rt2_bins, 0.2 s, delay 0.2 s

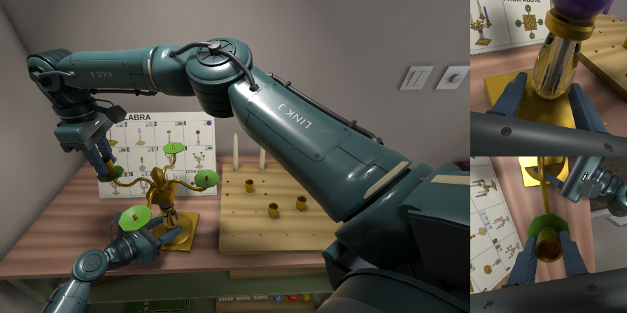R 580 -21 259, -1 -1 -100, -84 54 1, 29. L 502 -107 44, 28 -90 -33, -96 -29 0, 54. Base. Head -35 37. Camera 99 -50 567, 65 -46 -61, -58 -81 0

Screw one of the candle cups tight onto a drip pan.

0 128 128 128 128 128 128 158 128 128 128 128 128 128 129 128 128 128 128 128
